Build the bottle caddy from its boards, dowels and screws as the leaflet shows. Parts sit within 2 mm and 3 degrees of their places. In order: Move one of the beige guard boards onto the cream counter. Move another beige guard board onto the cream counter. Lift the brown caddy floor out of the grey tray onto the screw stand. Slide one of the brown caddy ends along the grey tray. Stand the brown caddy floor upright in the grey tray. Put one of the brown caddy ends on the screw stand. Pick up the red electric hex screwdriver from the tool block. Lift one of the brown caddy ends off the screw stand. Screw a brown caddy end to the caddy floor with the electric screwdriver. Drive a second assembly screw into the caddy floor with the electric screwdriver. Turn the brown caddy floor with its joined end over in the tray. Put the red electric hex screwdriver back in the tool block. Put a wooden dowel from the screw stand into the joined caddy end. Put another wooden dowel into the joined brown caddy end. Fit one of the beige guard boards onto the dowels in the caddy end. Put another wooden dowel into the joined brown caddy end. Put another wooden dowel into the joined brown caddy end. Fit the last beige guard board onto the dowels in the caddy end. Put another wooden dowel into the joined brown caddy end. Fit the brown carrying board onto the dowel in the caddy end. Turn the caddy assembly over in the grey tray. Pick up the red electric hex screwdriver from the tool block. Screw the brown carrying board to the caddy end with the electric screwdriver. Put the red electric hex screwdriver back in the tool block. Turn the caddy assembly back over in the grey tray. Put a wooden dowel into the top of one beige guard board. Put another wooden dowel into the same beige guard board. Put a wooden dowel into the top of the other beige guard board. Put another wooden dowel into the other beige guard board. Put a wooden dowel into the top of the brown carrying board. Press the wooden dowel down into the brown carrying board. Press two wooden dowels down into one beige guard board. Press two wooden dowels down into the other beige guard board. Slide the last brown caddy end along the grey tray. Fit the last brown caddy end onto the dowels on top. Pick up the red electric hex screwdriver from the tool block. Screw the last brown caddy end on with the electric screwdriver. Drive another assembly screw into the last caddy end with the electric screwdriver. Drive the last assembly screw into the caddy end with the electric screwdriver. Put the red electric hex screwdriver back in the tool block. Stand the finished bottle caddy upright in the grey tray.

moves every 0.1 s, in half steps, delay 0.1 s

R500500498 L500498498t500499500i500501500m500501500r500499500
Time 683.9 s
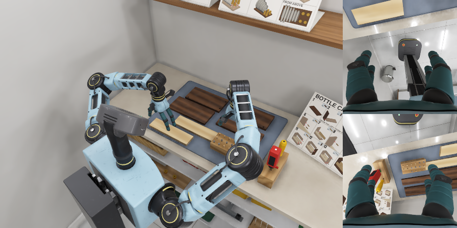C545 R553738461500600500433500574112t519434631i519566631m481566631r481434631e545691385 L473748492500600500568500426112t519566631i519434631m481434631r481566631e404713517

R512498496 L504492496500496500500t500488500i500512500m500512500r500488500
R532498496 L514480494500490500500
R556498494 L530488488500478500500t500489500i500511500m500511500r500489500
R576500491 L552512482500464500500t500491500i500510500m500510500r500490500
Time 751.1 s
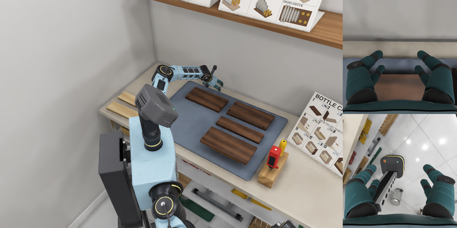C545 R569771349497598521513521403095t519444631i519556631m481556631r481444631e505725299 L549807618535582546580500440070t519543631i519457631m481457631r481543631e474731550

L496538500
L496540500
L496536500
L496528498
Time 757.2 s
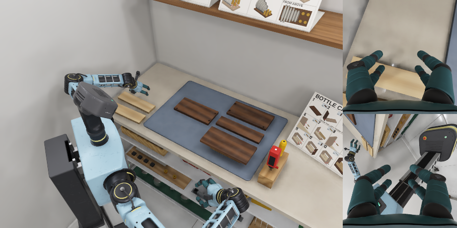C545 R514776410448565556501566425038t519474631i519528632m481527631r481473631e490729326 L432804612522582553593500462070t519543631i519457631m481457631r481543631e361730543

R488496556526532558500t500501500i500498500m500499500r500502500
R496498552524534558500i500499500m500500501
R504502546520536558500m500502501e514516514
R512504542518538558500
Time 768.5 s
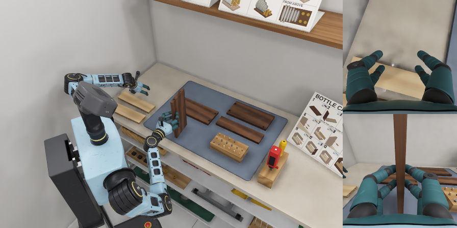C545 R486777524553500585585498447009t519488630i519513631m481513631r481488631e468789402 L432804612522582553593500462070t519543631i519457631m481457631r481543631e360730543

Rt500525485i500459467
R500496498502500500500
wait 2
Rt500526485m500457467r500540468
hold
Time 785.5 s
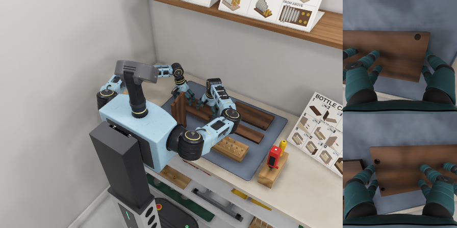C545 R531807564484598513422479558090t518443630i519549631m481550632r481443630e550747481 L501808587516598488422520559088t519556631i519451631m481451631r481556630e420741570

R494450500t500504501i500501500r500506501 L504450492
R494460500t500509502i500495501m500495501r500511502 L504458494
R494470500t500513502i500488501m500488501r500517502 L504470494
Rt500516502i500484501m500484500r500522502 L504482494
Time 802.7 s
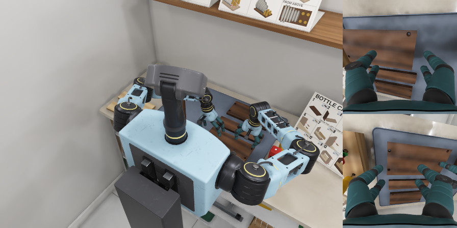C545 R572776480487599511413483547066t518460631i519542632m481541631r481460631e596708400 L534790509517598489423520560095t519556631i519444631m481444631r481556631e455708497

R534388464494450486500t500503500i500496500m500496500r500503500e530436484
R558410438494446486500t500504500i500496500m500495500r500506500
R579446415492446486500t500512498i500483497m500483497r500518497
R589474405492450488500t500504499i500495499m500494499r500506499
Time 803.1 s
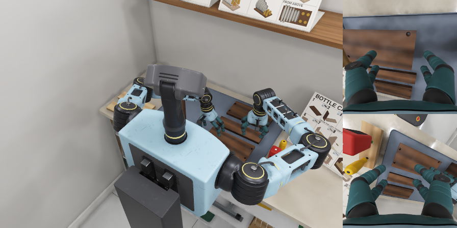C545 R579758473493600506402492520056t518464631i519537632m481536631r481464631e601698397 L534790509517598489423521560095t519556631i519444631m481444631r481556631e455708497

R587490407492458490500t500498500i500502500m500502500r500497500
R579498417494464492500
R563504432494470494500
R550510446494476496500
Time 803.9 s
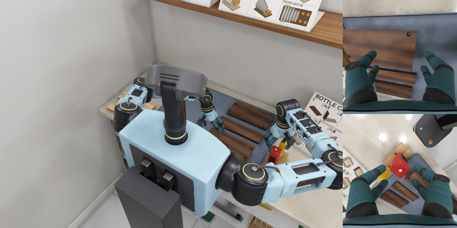C545 R599760453499600500401499486055t518465631i519536631m481536631r481465631e610695377 L534790509517598489423520560095t519556631i519444631m481444631r481556631e455708497

R498502498
hold
hold
hold
R498520498500500498500
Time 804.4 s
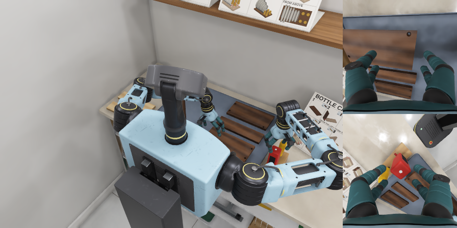C545 R599760453500600500401500486055t518465631i519536631m481536631r481464631e610696377 L534790509517598489423520560095t519556631i519444631m481444631r481556631e455708497

R496540498
R496560498e494518512
R496566498
R496568496
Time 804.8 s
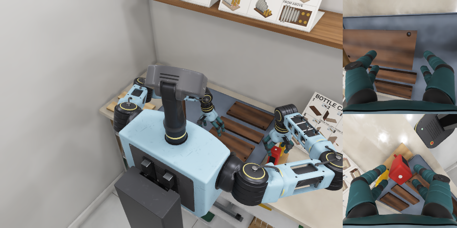C545 R599767453500600500401500486055t518465631i519536631m481536631r481464631e610698378 L534790509517598489423520560095t519556631i519444631m481444631r481556631e455708497

R496568496500500498500
R498564496
R498558498
R500546498
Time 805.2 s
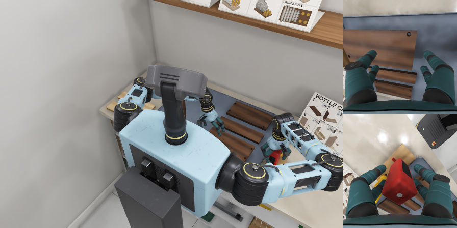C545 R599779453501600499401501486055t518465631i519536631m481536631r481464631e608702380 L534790509517598489423520560095t519556631i519444631m481444631r481556631e455708497

R498534498
R498520498
hold
hold
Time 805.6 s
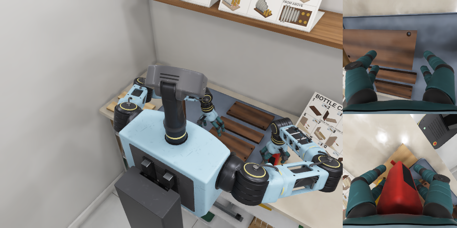C545 R598785453501600499401501486055t518465631i519536631m481536631r481464631e607705381 L534790509517598489423520560095t519556631i519444631m481444631r481556631e455708497

Rt500506500i500494500m500494500r500506500
Rt500512500i500488500m500488500r500512500
Rt500512500i500488500m500488500r500512500
Rt500512500i500488500m500488500r500512500
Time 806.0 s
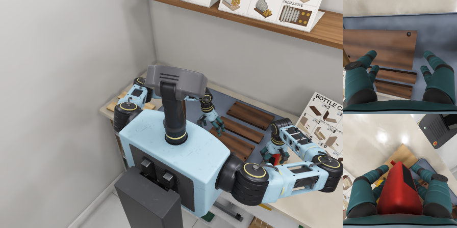C545 R598785453501600500401501486041t518472631i519529631m481529631r481471631e607705381 L534790509517598489423520560095t519556631i519444631m481444631r481556631e455708497

Ri500491500m500491500r500508500
Rt500509498i500485496m500485496r500514496
Rt500519491i500469485m500469485r500531485
Rt500524488i500464479m500462478r500538479
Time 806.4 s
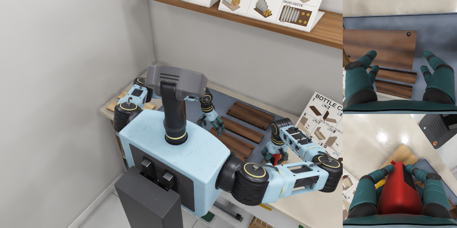C545 R599785453501600500401501486021t519481631i519518631m481521631r481479631e607705381 L534790509517598489423520560095t519556631i519444631m481444631r481556631e455708497

Rt500521489i500468481m500465480r500535480
Rt500520491r500534481
Rr500534481
Rt499520490i500468481m500465480r500535480
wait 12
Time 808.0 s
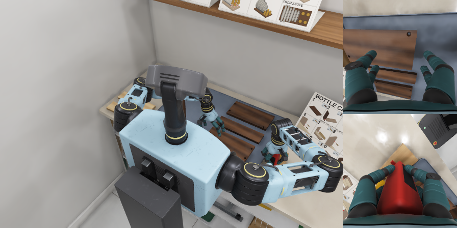C545 R599785453501600500401501486017t519484629i519517630m481519630r481481630e607705381 L534790509517598489423520560095t519556631i519444631m481444631r481556631e455708497

Ri500467480m500464479r500536479
R498488498
R498476498
R498462498
R498450498
R498438498t499523488i501463476m501460474r501540474
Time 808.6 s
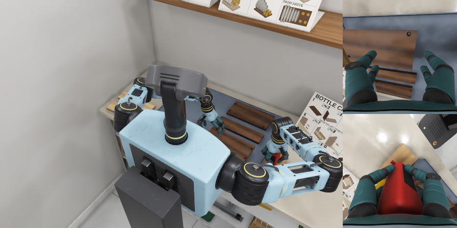C545 R599782453501600500401501486017t519484629i519517630m481519630r481481630e608704380 L534790509517598489423520560095t519556631i519444631m481444631r481556631e455708497

R498432498t499526485i501460471m500457469r500543469
R498430498t499529483i500456466m500454464r500546464e508468498
R496430498
R498438498
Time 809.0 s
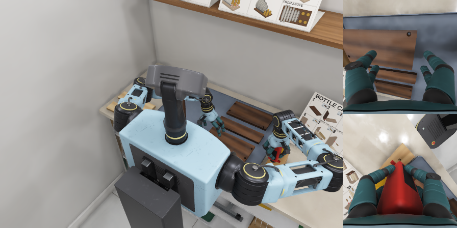C545 R598772453501600500401501486016t519484629i519516630m481519630r481481630e609700378 L534790509517598489423520560095t519556631i519444631m481444631r481556631e455708497

R498448498
R498466498
hold
R498492498
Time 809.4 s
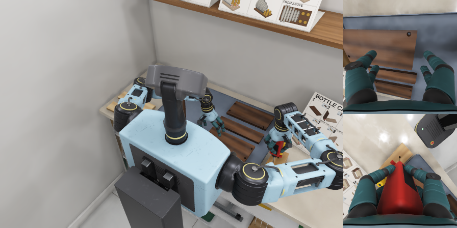C545 R598763453501600500401501486016t519484629i519516630m481518630r481481630e610696378 L534790509517598489423520560095t519556631i519444631m481444631r481556631e455708497

hold
hold
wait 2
L504490496502508494500t500494500i500505500m500506500r500493500
L512482492506518486500t500488500i500511500m500512500r500487500
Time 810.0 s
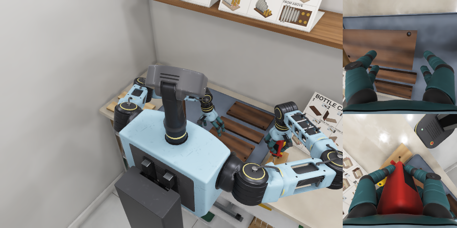C545 R598762453501600500401501486016t519484629i519516630m481518630r481481630e610696378 L534790509517598489423520560095t519556631i519444631m481444631r481556631e455708497

L520472488510528478500t500488500i500511500m500512500r500487500
L524466486512534474500t500488500i500511500m500512500r500487500
L526458484514540470500t500488500i500511500m500512500r500487500
L530452480516546466500t500488500i500511500m500512500r500487500
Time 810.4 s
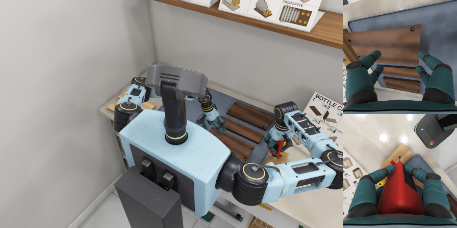C545 R599762453501600500401501486016t519484629i519516630m481518630r481481630e610696378 L538786508526596490434525571072t519543631i519455631m481456631r481544631e452707498

L532444478520550464500t500488500i500511500m500512500r500488500
L532440476522550462500t500489500i500512500m500512500r500488500
L530438472524550462500t500495500i500512500m500506500r500495500
L526436470526548462500t500496500i500505500m500505500r500495500
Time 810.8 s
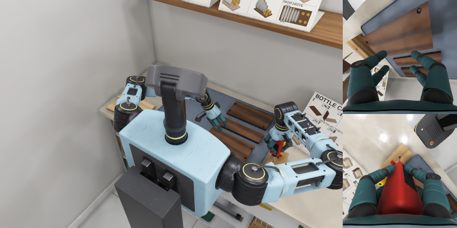C545 R598762453501600500401501486016t519484629i519516630m481518630r481481630e610696378 L544777505542590491462526589045t519528631i519468631m481469631r481530631e447705498

Rt499528484i501457466m501454463r501546464 L524436466526548462500t500499500m500501500r500499500e472490500
L522438464528546460500t500493499i500508498m500510498r500490498e472490500
L520448460530546460500t500499500i500503500m500503500r500498500
L516462456530544458500t500494498i500511497m500510498r500491498
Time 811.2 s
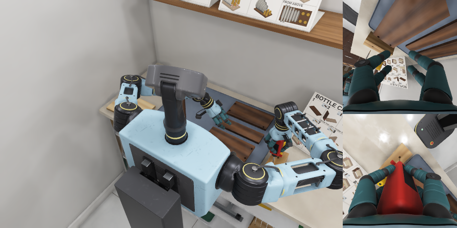C545 R598762453501600500401501486016t519484629i519516630m481518630r481481630e610696378 L549766499559580490494516598034t519524631i519474631m481474631r481525631e442703498

L508488450530542458500t500502501i500499501m500498501r500502501
L500520444532538456500
L488560434532534456500t500503501i500496501m500496501
L473590428534528456500
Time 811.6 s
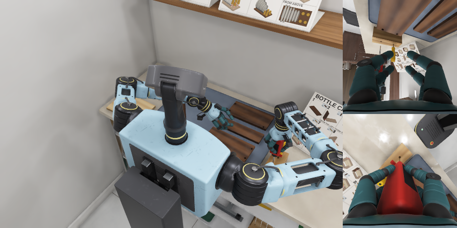C545 R598762453501600500401501486016t519484629i519516630m481518630r481481630e610696378 L552763492574566487521496598028t519523631i519478631m481478631r481521631e437706497

L457608420534522460500
L445614414534516462500i500499500r500501500
L433612408534510466500
L425606407536506468500
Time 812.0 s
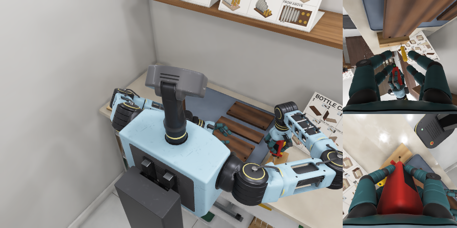C545 R599762453501600500401501486016t519484629i519516630m481518630r481481630e610696378 L547779479586549487531470590031t519524631i519476631m481476631r481523631e430718490

L425592415544498468500
L431578429550490468500e443580360
L452556456554480470500e465568366
L474536486556472474500
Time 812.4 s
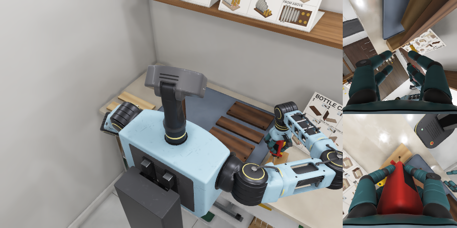C545 R598762453501600500401501486016t519484629i519516630m481518630r481481630e610696378 L535795465594534495524444579032t519524631i519476631m481476631r481524631e419735469

L496522514556466478500
L506514530554460484500
Ri501457467m501454463r501546464 L506510542552456490500
Rt499528485i501457467m501454463r501546464 L502508546550452494500e541538412
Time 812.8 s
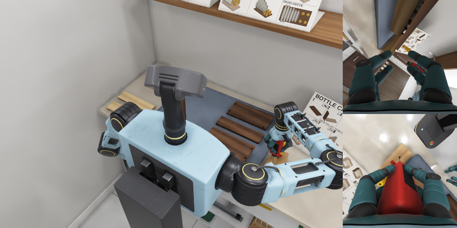C545 R598762453501600500401501486016t519484629i519516630m481518630r481481630e610696378 L533799465597519516505421561032t519524631i519476631m481476631r481524631e419744450

Ri501457467m501454463r501546464 L494510546548450500500e547532420
Ri501457467m501454463r501546464 L488512542544448506500
Ri501457467m501454463r501546464 L480514538542448512500
Ri501457467m501454463r501546464 L472518530538450516500
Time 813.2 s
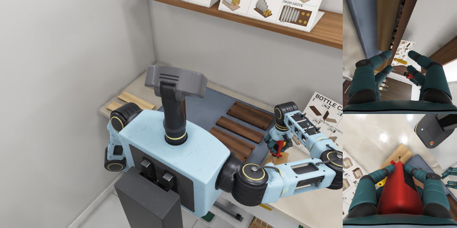C545 R598762453501600500401501486016t519484629i519516630m481518630r481481630e610696378 L533800475587506548489406531032t519524631i519476631m481476631r481524631e426749436

Ri501457467m501454463r501546464 L466520522532452520500
Ri501457467m501454463r501546464 L468520518526458520500
Ri501457467m501454463r501546464 L474516518520464518500
Ri501457467m501454463r501546464 L486512522516472514500
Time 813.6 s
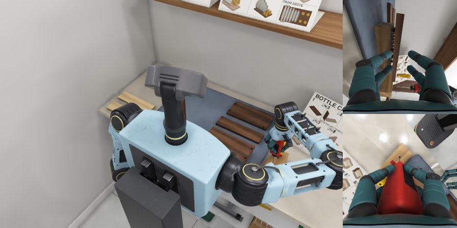C545 R599762453501600500401501486016t519484629i519516630m481518630r481481630e610696378 L527803480571501571494400508032t519524631i519476631m481476631r481524631e434751425

Ri501457467m501454463r501546464 L500508526510482508500
Ri501457467m501454463r501546464 L508504526504490504500
Ri502457467m501454463r501546464 L510500518
Ri502457466m501454462r501546463
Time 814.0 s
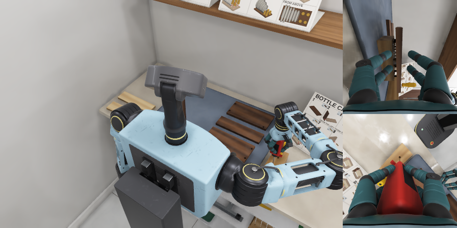C545 R599762453501600500401501486016t519484629i519516630m481518630r481481630e610696378 L526805484561500579500400500032t519524631i519476631m481476631r481524631e440752423

Ri502457466m501454462r501546463
Ri502457466m501454462r501546463
Ri502457467m501454463r502546464
Ri502457467m502454463r502546464
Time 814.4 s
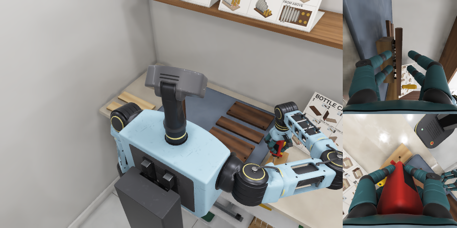C545 R599762453501600500401501486016t519484629i519516630m481518630r481481630e610696378 L527805485561500580500400500032t519524631i519476631m481476631r481524631e441753423

Ri502457467m502454463r502546464
Ri502457467m502454462r502546463 L498500500
Ri502457467m502454462r502546463 L496500502
Ri502457467m502454462r502546463
Rt498527485i502457466m502454462r502546463 L496500500
Ri502457467m502454462r502546463
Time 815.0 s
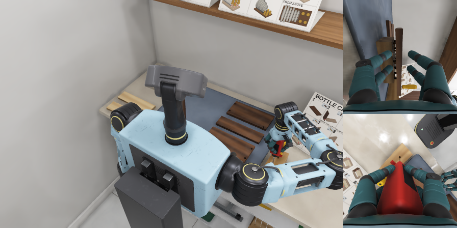C545 R599762453501600500401501486016t519484629i519516630m481518630r481481630e610696378 L527805486561500580500400500032t519524631i519476631m481476631r481524631e441753423

Ri502457467m502454462r502546463
Ri502457467m502454462r502546463
Ri502457467m502454462r502546463
Ri502457467m502454462r502546463 L502500504
Ri502457467m502454462r502546463 L508502514
Ri502457467m502454462r502546463 L514502522
Ri502457467m502454462r502546463 L518500526
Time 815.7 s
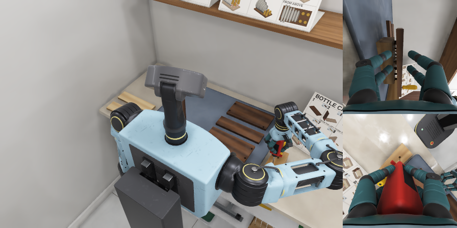C545 R599762453501600500401501486016t519484629i519516630m481518630r481481630e610696378 L528805487561500580500400500032t519524631i519476631m481476631r481524631e442753424

Ri502457467m502454462r502546463 L518500526
Ri502457467m502454462r502546463 L520498528
Ri502457467m502454462r502546463 L518500526
Ri502457467m502454462r502546463 L516498524
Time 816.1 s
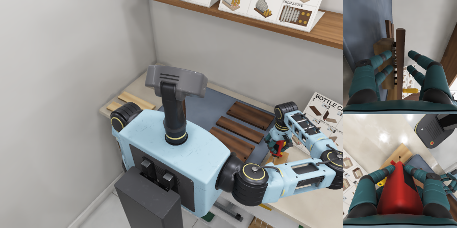C545 R599762453501600500401501486016t519484629i519516630m481518630r481481630e610696378 L532806492561500580500400500032t519524631i519476631m481476631r481524631e445753427

Ri502457467m502454462r502546463 L510500516
Ri502457467m502454462r502546463
Ri502457467m502454462r502546463 L500498502
Ri502457467m502454462r502546463 L498498500
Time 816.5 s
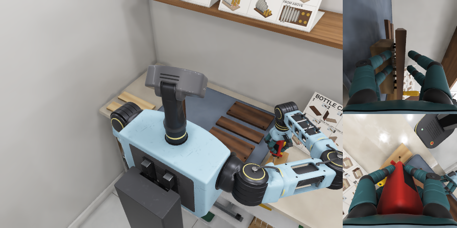C545 R599762453501600500401501486016t519484629i519516630m481518630r481481630e610696378 L534806494561500580500400500032t519524631i519476631m481476631r481524631e448754430

Ri502457467m502454462r502546463 Lt500495500i500505500m500505500r500495500
Ri502457467m502454462r502546463
Rt499527486i502457467m502454462r502546463 Lt500495500i500505500m500505500r500495500
Ri502457467m502454462r502546463 Lt500495500i500505500m500505500r500495500
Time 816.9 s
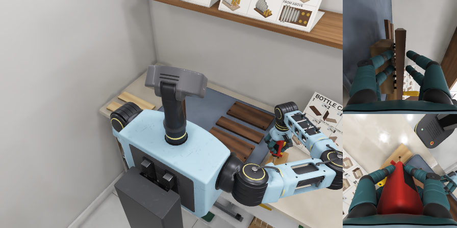C545 R599762453501600500401501486016t519484629i519516630m481518630r481481630e610696378 L534806495561500580500400500024t519520631i519480631m481480631r481520631e448754430

Ri502457467m502454462r502546463 Lt500495500i500505500m500505500r500495500
Ri502457467m502454462r502546463 Lt500495500i500505500m500505500r500495500
Ri502457467m502454462r502546463 Lt500495500i500505500m500505500r500495500
Ri502457467m502454462r502546463 Lt500500499i500505500m500505500r500495500
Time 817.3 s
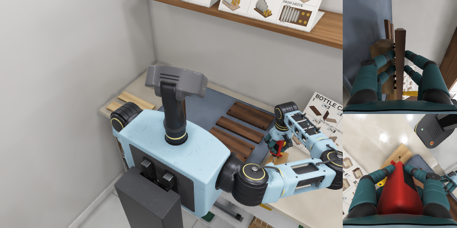C545 R599762453501600500401501486016t519484629i519516630m481518630r481481630e610696378 L534805495561500580500400500014t519515631i519485631m481485631r481515631e448754430

Ri502457467m502454462r502546463 Lt500493497i500510496m500510496r500490496
Ri502457467m502454462r502546463 Lt500480490i500528484m500528484r500472484
Ri502457467m502454462r502546463 Lt500470482i500541469m500541469r500458469
Ri502457467m502454462r502546463 Lt500469481i500541468m500542467r500458467
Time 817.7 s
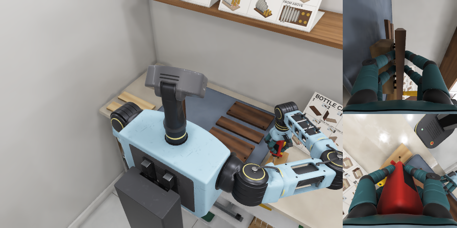C545 R599762453501600500401501486016t519484629i519516630m481518630r481481630e610696378 L534806495561500580500400500009t519513630i519487631m481487631r481513631e448754430

Ri502457467m502454462r502546463 Li500542467m500542467r500458466
Ri502457467m502454461r502546462 Lt500469481i500543465m500543465r500457465
Ri502457467m502454461r502546462 Lt500469480i500543464m500543464r500457464
Ri502457467m502454461r502546462
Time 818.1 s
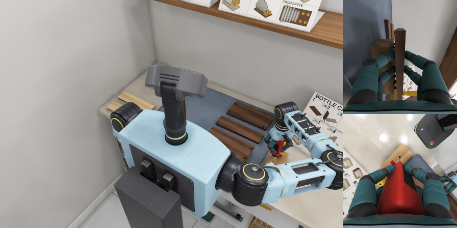C545 R599762453501600500401501486016t519484629i519516630m481518630r481481630e610696378 L534806495561500580500400500008t519512630i519488631m481488631r481513631e448754430

Ri502457467m502454462r502546463
Ri502457468m502454462r502546463
Ri502457468m502454462r502546463
Ri502457468m502454462r502546463 Li500543463m500543463r500456463
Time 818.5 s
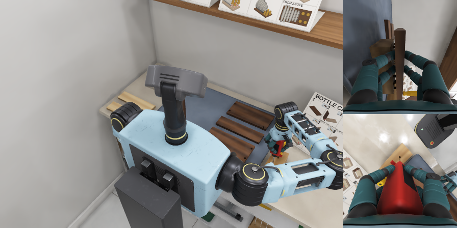C545 R599762453501600500401501486016t519484629i519516630m481518630r481481630e610696378 L534806495561500580500400500008t519512630i519488631m481488631r481513630e448754430

Ri502457467m502454461r502546462 L498494500
Ri502457467m502454461r502546462 L498486500
Ri502457468m502454462r502546463 L498472500
Ri502457468m502454462r502546463 L496460498502500498500m500544462e482496476
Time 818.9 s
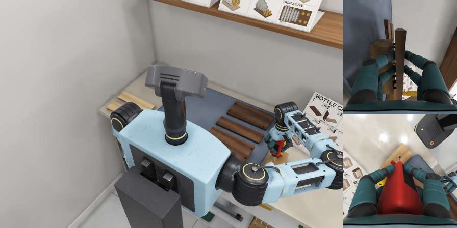C545 R599763453501600500401501486016t519484629i519516630m481518630r481481630e610696378 L534805495561501579501400500008t519513630i519488630m481488631r481512630e447754429

Ri502457467m502454461r502546462 L496452498i500543463e480496474
Ri502457467m502454461r502546462 L496452496
Ri502457467m502454461r502546462 L498462498
Ri502457468m502454462r502546463 L498476500
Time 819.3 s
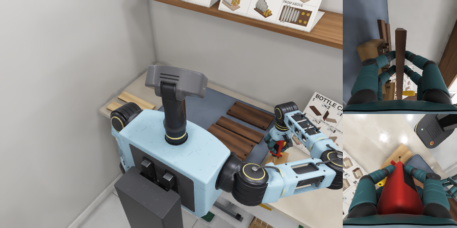C545 R599762453501600500401501486016t519484629i519516630m481518630r481481630e610696378 L534797494561500579501400500008t519513630i519488630m481488631r481512630e444753425

Ri502457468m502454462r502546463
Ri502457467m502454461r502546462
Ri502457467m502454461r502546462
Ri502457467m502454461r502546462
Ri502457467m502454461r502546462
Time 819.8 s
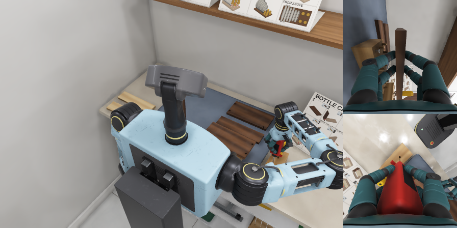C545 R599762453501600500401501486016t519484629i519516630m481518630r481481630e610696378 L534796495561500579501400500008t519513630i519488630m481488631r481512630e443753424

Ri502457467m502454461r502546462
R500496486500504500500i502457467m502454461r502546462 L504488500500500494500
R508496462500510500500i502457467m502454461r502546462 L518470504502502490500
R516494434500516500500i502457467m502454461r502546462 L534448508504506486500
R523494408500520500500i502457467m502454461r502546462 L548432512504508484500
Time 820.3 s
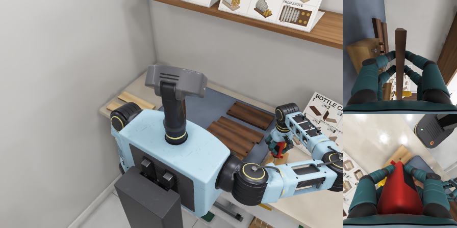C545 R599762450501600500401501489016t519484629i519516630m481518630r481481630e610696376 L536793495561498579498400499008t519513630i519488630m481488631r481512630e443753424

R529494388500526502500i502457467m502454461r502546462 L558418514506510480500
R535494370500530502500i502457467m502454461r502546462 L568404516506512476500
R537492358500534502500i502457467m502454461r502546462 L574394515508514474500
R539492352500534502500i502458467m502454461r502546462 L578384513506516474500
